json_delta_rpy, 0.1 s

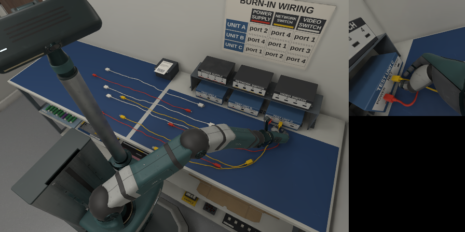R 481 706 890, -15 86 -48, 97 2 -26, 9, tips 15 30 124, 15 64 125, 6 44 73. Base. Camera 420 -38 1819, -38 49 -78, 86 50 -10

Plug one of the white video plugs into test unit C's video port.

{"arm": {"position": {"x": -0.4, "y": -8.6, "z": 11.3}, "grip": 0.10}}
